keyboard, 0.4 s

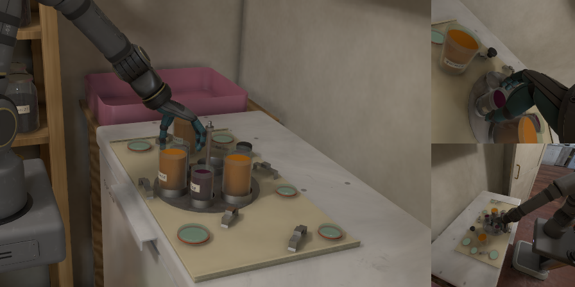R -54 480 1124, 0 100 0, 98 0 18, 65, tips 12 1 105, 18 78 105, 3 79 105. Base. Camera 562, 2 39 92, 100 -5 0

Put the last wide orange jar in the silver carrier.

> d2 r40 w68 z8 thumb 0 1 0 middle 0 -1 0
